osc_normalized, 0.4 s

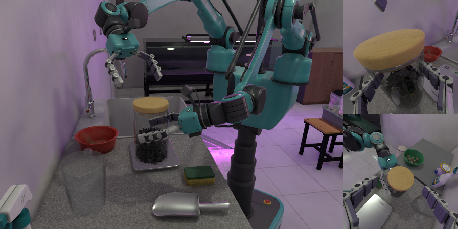R 776 -60 341, 20 72 -67, 97 -26 0, 116. L 795 -25 207, 40 -85 -34, -91 -43 0, 97. Camera 1319 446 540, -75 -55 -38, -59 80 1

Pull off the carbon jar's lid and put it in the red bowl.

[0.062, 0.209, -0.205, 0.000, 0.000, 0.000, -1.00, 0.000, 0.000, 0.000, 0.000, 0.000, 0.000, -0.51]
